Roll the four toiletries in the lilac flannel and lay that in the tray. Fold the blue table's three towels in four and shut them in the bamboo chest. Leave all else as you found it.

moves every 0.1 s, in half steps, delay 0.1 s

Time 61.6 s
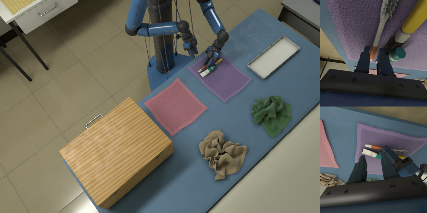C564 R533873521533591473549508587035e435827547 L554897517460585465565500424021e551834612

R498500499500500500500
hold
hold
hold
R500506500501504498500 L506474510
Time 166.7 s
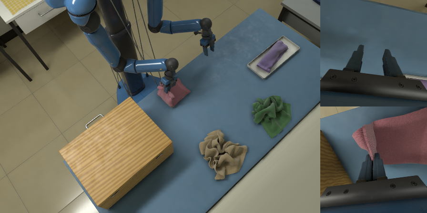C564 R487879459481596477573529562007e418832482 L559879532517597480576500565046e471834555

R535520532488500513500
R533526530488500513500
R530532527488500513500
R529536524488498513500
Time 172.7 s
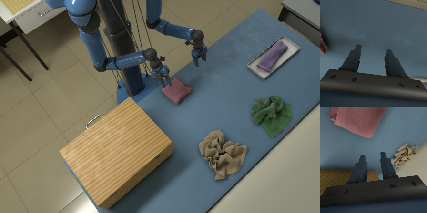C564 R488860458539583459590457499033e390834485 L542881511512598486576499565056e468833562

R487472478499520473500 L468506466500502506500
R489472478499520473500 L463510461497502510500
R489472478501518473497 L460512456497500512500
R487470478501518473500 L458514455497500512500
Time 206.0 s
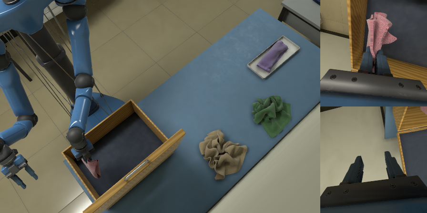C564 R334806305546570445576501564051e302823392 L384840338496597477575518563012e383796431

L481504484497500503500
hold
hold
L501498502499500502500
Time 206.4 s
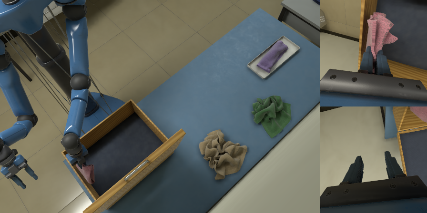C564 R334806305546570445576501564051e301823392 L378842333494597476575520563012e381791427

hold
L500500500
R498506499e499508502 L500506500e502508501
R500520500e499520502 L500520500499500502500e502522501
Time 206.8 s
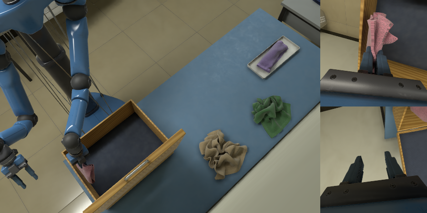C564 R334806305546570445576501564051e302823392 L378842334494597476575520563012e381791427

R499536502e499536502 L499534502e501536502
R502546501e500544506 L500546500e499544502
R500550500e500546506 L500550500e499544502
R500544500e499544504 L500544500e499544502
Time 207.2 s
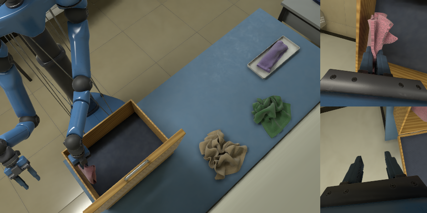C564 R334813305546570445576501564051e301830393 L378850334493597476575521563012e381798427

R500538500e500540500 L500538500e500542500
R499536502e501540498 L500536500e500540500
R499528502e502538494 L500528500e500542500
R500512500e500522492 L500512500e500528500
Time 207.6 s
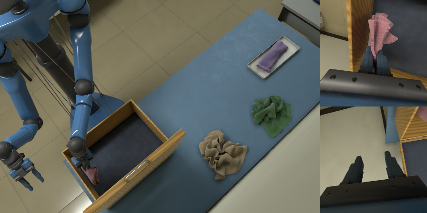C564 R334823305546570445576501564051e301839393 L378859334493597477575520563012e381807427

hold
hold
hold
hold
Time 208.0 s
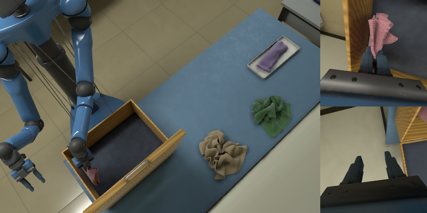C564 R334824305546570445576501564051e301842392 L378861334493597476575521563012e381810427

hold
hold
hold
hold
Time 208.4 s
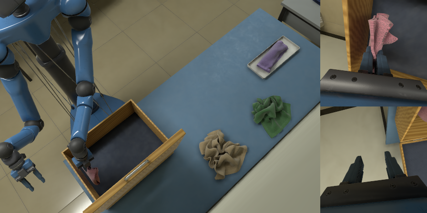C564 R334824305546570445576501564051e301842392 L378861334493597476575521563012e381810427

R499500502
hold
hold
hold
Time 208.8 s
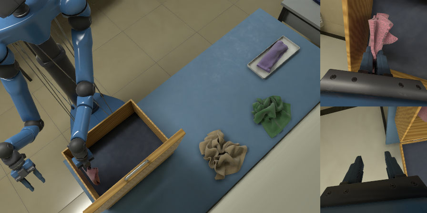C564 R334824305546570445576501564051e301842392 L378861334493597476575521563012e381810427

hold
hold
hold
hold
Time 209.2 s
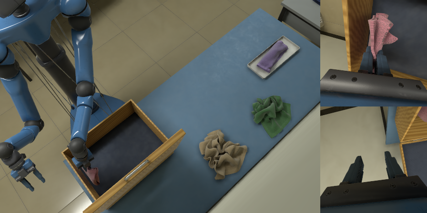C564 R334824305546570445576501564051e301842392 L378861334493597476575521563012e381810427

hold
hold
hold
hold
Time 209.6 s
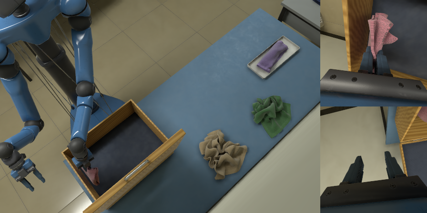C564 R334824305546570445576501564051e301842392 L378861334493597476575521563012e381810427

hold
hold
hold
L498516499497500503500
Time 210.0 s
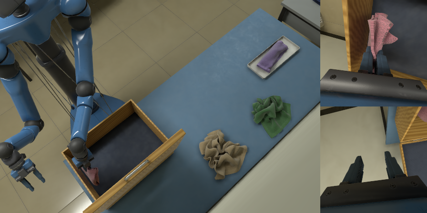C564 R334824305546570445576501564051e301842392 L378861334493597476575521563012e381810427

L498534499
L500542500495500505500
L504540501495500505500
L509542507492500508500
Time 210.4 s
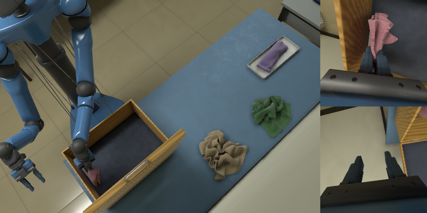C564 R334824305546570445576501564051e301842392 L378867334491596475574523563012e381812429

L511542511488500513500
L517542515487500515500
L519540516487500515500
L520538516485500517500
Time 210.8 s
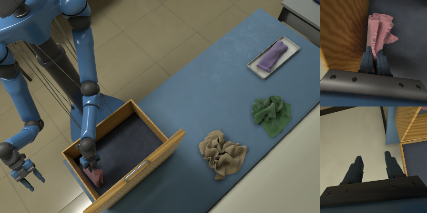C564 R334824305546570445576501564051e301842392 L381877336484594468572533561012e384819434

L520536518483500518500
L520534518484500519500
L520532518484500519500
L520528518484500519500
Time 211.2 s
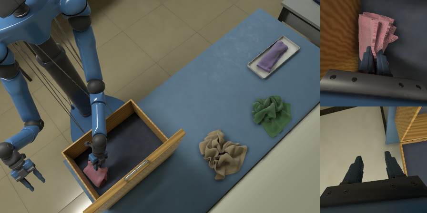C564 R334824305546570445576501564051e301842392 L385885339473587459567548556012e389828443

L520524518484500519500
L519522516484500519500
L517520515485500517500
L510510509489500509500
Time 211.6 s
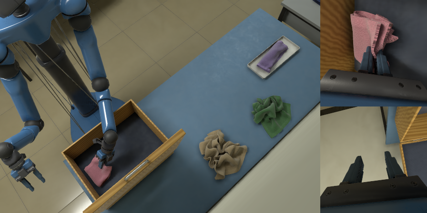C564 R334824305546570445576501564051e301842392 L390891343461577449560563550012e393833449

L503502505
L500498500500500500500
hold
hold
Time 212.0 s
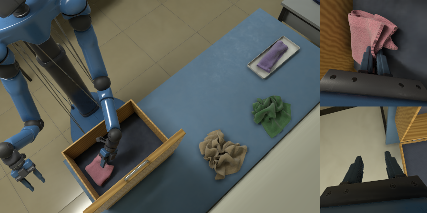C564 R334824305546570445576501564051e301842392 L391892344459573446557567548012e394834452

L500500500500500500529
L499498502
L499498502499500502500
L501498502
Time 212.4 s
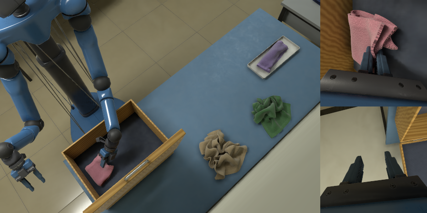C564 R334824305546570445576501564051e301842392 L391892344459574447557567548012e394834452

L501498502499500502526
L501498502
L503498503501500498500
L513492512504500495500
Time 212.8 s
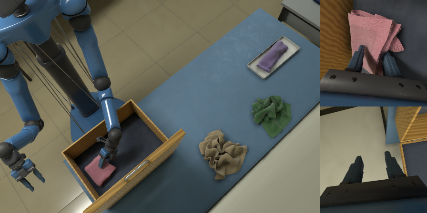C564 R334824305546570445576501564051e301842392 L391892345458573447557567548043e394835452

L523488521506500493500
L529486524507500491500
L528486526509500490500
L528486526509500490500
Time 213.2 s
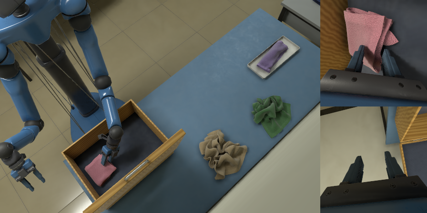C564 R334824305546570445576501564051e301842392 L397889349463578450561561551043e395836454

L527484524509500490500
L519472520511500484500
L510460515512498478500
L506452514515498475500
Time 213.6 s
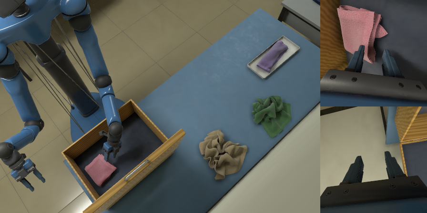C564 R334824305546570445576501564051e301842392 L402884354471585456566551555043e395837456

L506450514515498475500
L509450513513496475500
L507454512513496475500
L504472507511498484500
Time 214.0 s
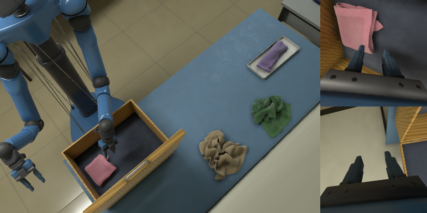C564 R334824305546570445576501564051e301842392 L403873357490593465573531561043e392837454

hold
hold
L500500500
L499500502500502500495
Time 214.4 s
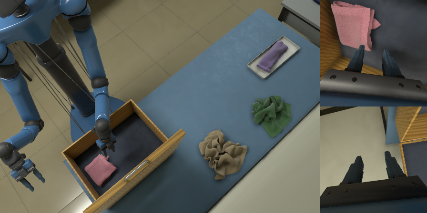C564 R334824305546570445576501564051e301842392 L404871358494595468574526563043e391836452

L498504501501514498500
L495510503504528495491
L497514503504532493500
L497514503504532493496
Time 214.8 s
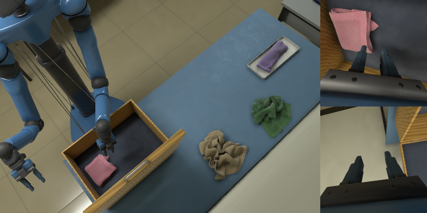C564 R334824305546570445576501564051e301842392 L403873358493595470582523552034e391835452

L497514503504532493500
L495512505504532493496
L495512505506532493500
L497512503506532493496
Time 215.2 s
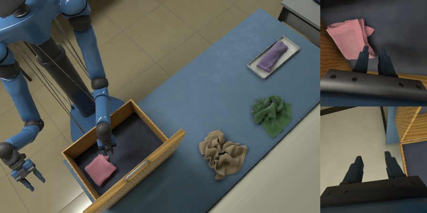C564 R334824305546570445576501564051e301842392 L402876359491597475594517531026e391834451

L497512503504532493500
L496514505504532493495
L496514505504532493500
L497512503504532493496
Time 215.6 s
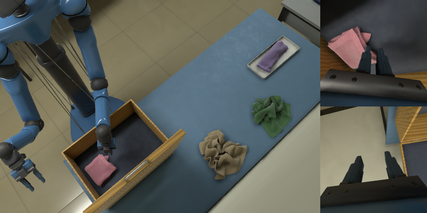C564 R334824305546570445576501564051e301842392 L402879360491598481599511507017e391833449

L497512503504532493500
L497512503504530493497
L497512503506530493500
L499512504506532493500
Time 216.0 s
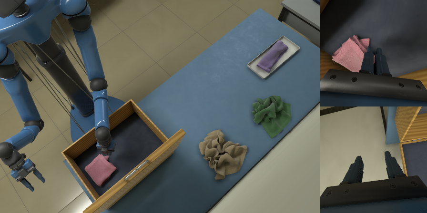C564 R334824305546570445576501564051e301842392 L401882360492599486599505484009e391831447

L499512504504532493500
L497514503504532493491
L497514503504532493500
L495516503504532493500
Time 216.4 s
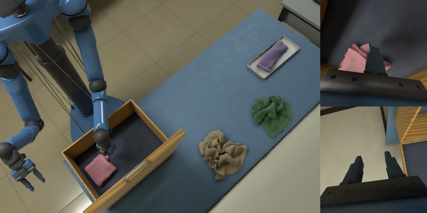C564 R334824305546570445576501564051e301842392 L401885361495599491593502463000e390830445

L491520504504530495500
L489522501505530497500
L490524499505530497500
L488526499504530495500
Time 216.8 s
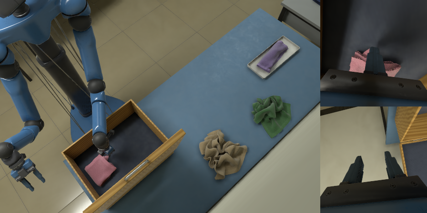C564 R334824305546570445576501564051e301842392 L399890361497600496580500439000e389828443

L487526501504530495500
L489522501505528497500
L494518500502516499500
L496516499
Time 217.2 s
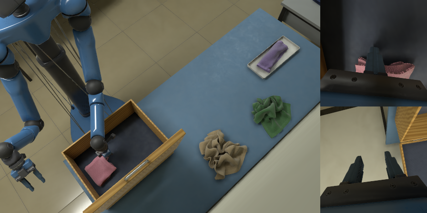C564 R334824305546570445576501564051e301842392 L396895361500600500565500424000e387826440

L498514499
L500510500500500500500
L499508502
L499510502
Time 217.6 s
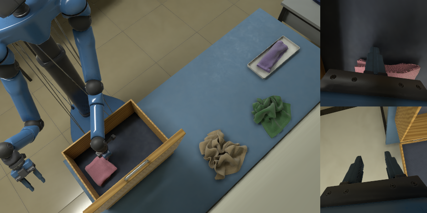C564 R334824305546570445576501564051e301842392 L396898361500600500564500423000e387825440

hold
L499510502
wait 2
L499508504
L498504508
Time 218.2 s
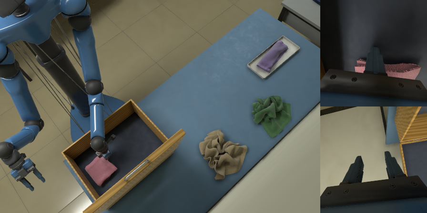C564 R334824306546570445576501564051e301842392 L396898361500600499564500423000e387825439

L494504513
L493504519
L490504522
L490504522
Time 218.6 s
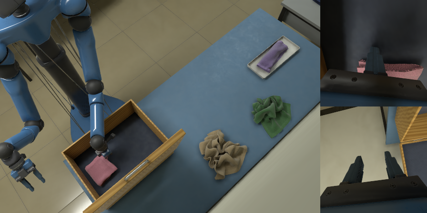C564 R334824305546570445576501564051e301842392 L395898363500600499564499423000e387828442

L490504520
L490506520
L490506520
L490504520
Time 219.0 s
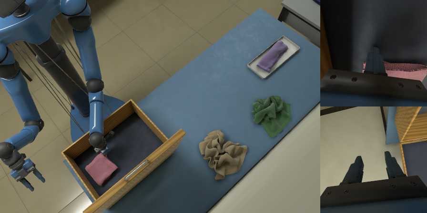C564 R334824305546570445576501564051e301842392 L393898367500600499564499424000e385831446

L492504521
L494500521
L503478519
L514454516500498500510
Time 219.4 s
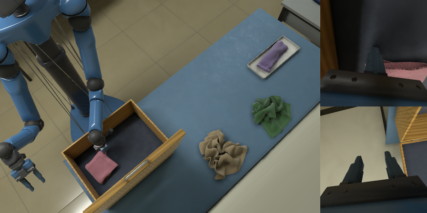C564 R334824305546570445576501564051e301842392 L392897371500600500564500423000e385835450

L520454510495490505507
L522466504489482509510
L524474503489478511500
L524476503489478511505
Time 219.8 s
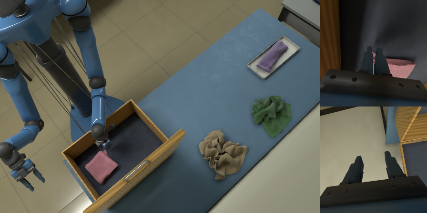C564 R334824305546570445576501564051e301842392 L396888372496600494571499430008e387837454

L523474500487478511500
L522474502487478511508
L524474503487476511500
L522476502489478509500
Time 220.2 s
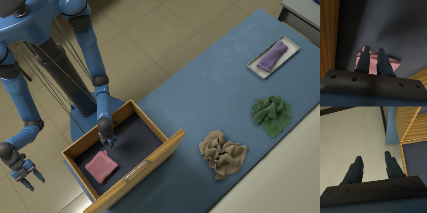C564 R334824305546570445576501564051e301842392 L402882373489598483582499443021e390840459

L513486499492488506500
L504496499
L500500500
hold
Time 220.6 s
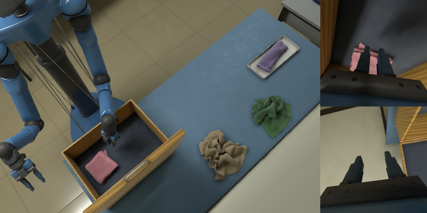C564 R334824305546570445576501564051e301842392 L404880373487596477587500450021e391841461

R500498500 L499498502
R500492500e500492500 L499492502e500492500
R500478500e499480502 L500480500e500480500
R499464502e499466502 L500466500e500466500
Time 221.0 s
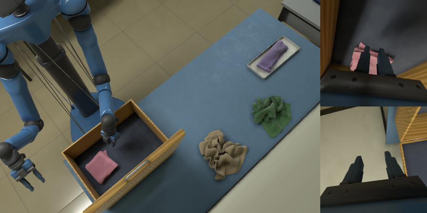C564 R334823305546570445576501564051e301841392 L404879373487596477586500450021e391841461

R499454502e501458498 L499454502e501458498
R499446502e502454494 L499444502e501456498
R500450500e501456496 L500450500e501458498
R500458500e500460500 L500458500e501458498
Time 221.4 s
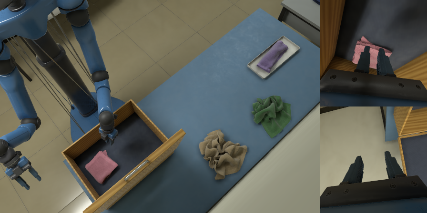C564 R334812305546570445576501564051e302832391 L404868373487596477586500450021e391832461

R500462500e499462502 L500462500e500460500
R500462500e499462502 L500462500e500460500
R500460500e500460500 L500460500e500460500
R500458500e500460500 L498458499e500460500
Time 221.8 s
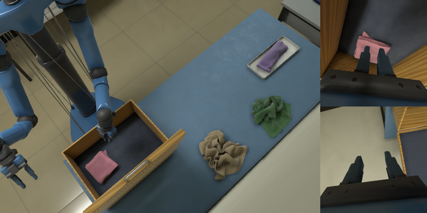C564 R334804305546570445576501564051e302823391 L404859373487596477586500450021e391823461

R499458502e499460502 L498458499e500460500
R499460502e499460502 L499460502e500460500
R500466500e498462506 L499466502e499460502
R500478500e499470510 L500478500e499466502
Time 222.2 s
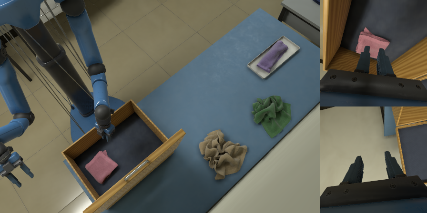C564 R334795305546570445576501564051e302814391 L404850373487596477586500450021e391814461

hold
hold
hold
hold
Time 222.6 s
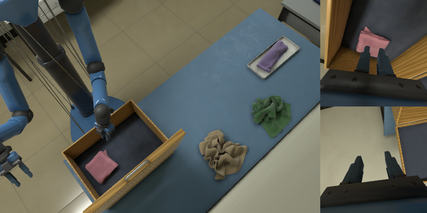C564 R334793305546570445576501564051e301811392 L404849373487596477586500450021e391810461

hold
R519512520503500503500 L505486505500486500503
R539526540509500507500 L508472508500472500506
R549530549510500509500 L510466509500468500500
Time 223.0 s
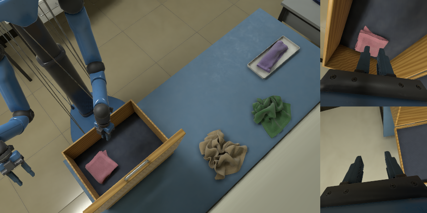C564 R337795308545572447576500564051e302811393 L405847373489597476590500456021e391810462

R549530549508500508500 L510468509500470500510
R547530546508500508500 L512470510500470500500
R546532544510500507500 L515472513502470501500
R546532544510500507500 L522476517500470500500
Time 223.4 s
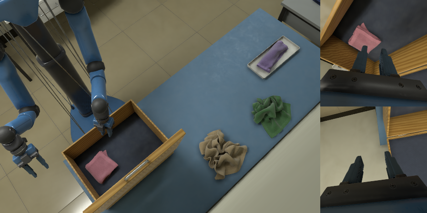C564 R348802318539578452577501564051e307814399 L407840375494597474598500479031e391811463

R545532546510500509500 L529482523498468499505
R545530548510500509500 L536484529498468499500
R547530548510500507500 L539486532498468499503
R547532546510500507500 L539486532498468499500
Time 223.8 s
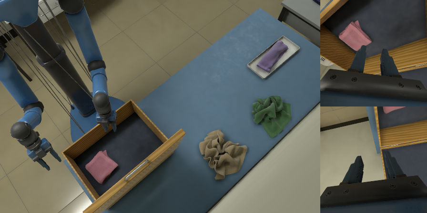C564 R358809328534584458577501564051e311815404 L414836380501596473600500503039e391812466

R545530546510500507500 L539486532498468499503
R545530546510500507500 L539488532500468500500
R545532546510500509500 L537488531500468500503
R545532546510498509500 L537486531498468499500
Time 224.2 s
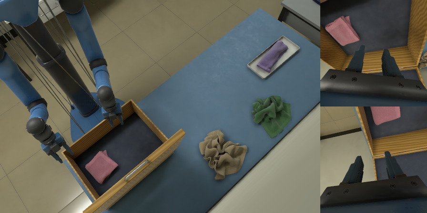C564 R368816338529589464577500564051e315816409 L423833387508596473596500527045e393813469

R547530546509498507500 L539486532499466498503
R547528546509500507500 L538486533499466498500
R545530546510500507500 L538486533498468499503
R545530546510500507500 L539486532498468499500
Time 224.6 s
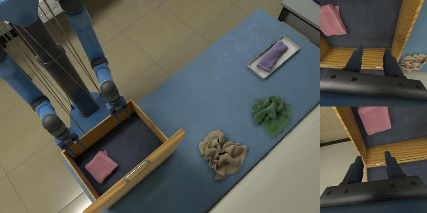C564 R377823347525592470577501564051e319816412 L430831393515595474588500548048e394814472

R542528543509500507500 L536488529498470499500
R526516526505500505500 L522494518500482500500
R508504508
L500498500
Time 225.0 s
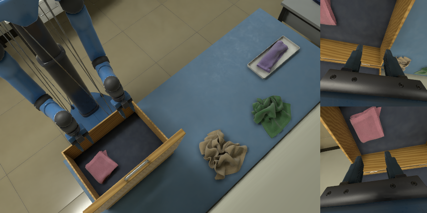C564 R386828355519595475577501564051e323815413 L438828399519595476576500565051e395815474

hold
hold
hold
B501502500
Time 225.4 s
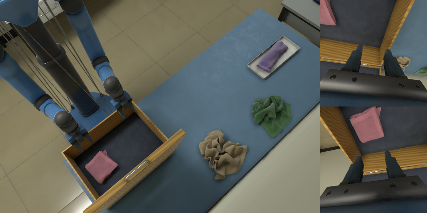C564 R386828355520595476577501564051e323815413 L437828399520595477576500565051e395815473

B503506500
B506513500
B509521500
B512529500
